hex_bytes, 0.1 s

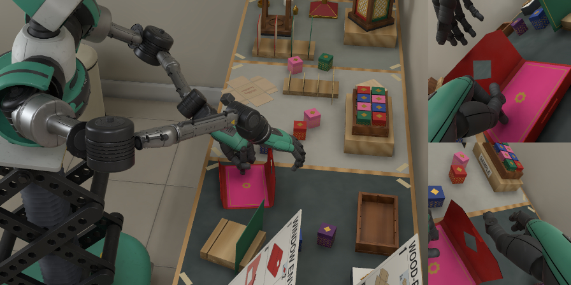R 118 1143 1329, -6 100 1, 88 4 48, 33, tips 69 84 87, 22 134 105, 3 130 120, -17 110 120, -35 77 105. L 49 1247 1428, 23 97 -12, -87 26 42, 0, tips 36 -82 88, 17 -48 125, 6 -44 74, -10 -40 66, -22 -38 60. Base. Camera 1262, -1 63 78, 100 2 0

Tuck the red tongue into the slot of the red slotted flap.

800800800800800800BDC8008008007FB8107E98008287DF80679186A8017AE83C800800800800800800FFF800800800800800800800800800800800800800800800800800800
